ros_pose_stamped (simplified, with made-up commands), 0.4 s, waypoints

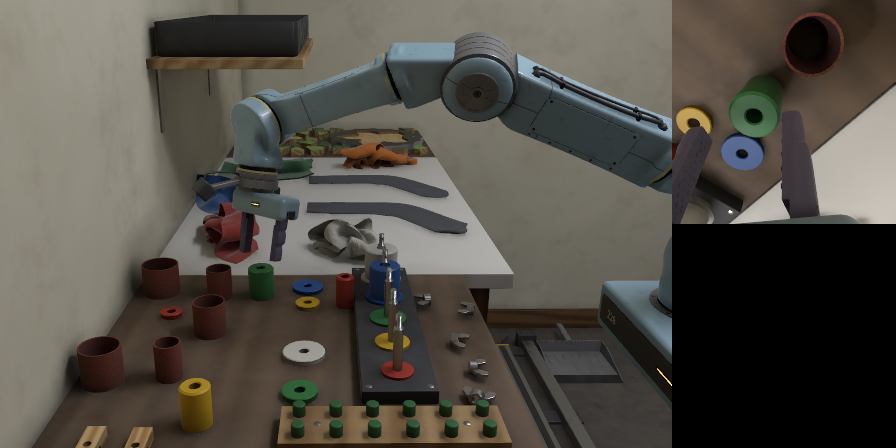R 762 -71 81, 14 18 -97, 79 -61 0, 53. Base. Camera 635 910 444, -1 -95 -32, -100 1 0
pose: {position: {x: 0.7623, y: -0.0710, z: 0.0809}, orientation: {x: -0.892, y: -0.438, z: -0.102, w: 0.051}}
gripper: {position: 0.0528}
base: {forward: 0.0000, left: 0.0000, turn_left: 0.000}

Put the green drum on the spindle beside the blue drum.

pose: {position: {x: 0.7596, y: -0.0680, z: 0.0419}, orientation: {x: -0.892, y: -0.438, z: -0.102, w: 0.051}}
gripper: {position: 0.0522}
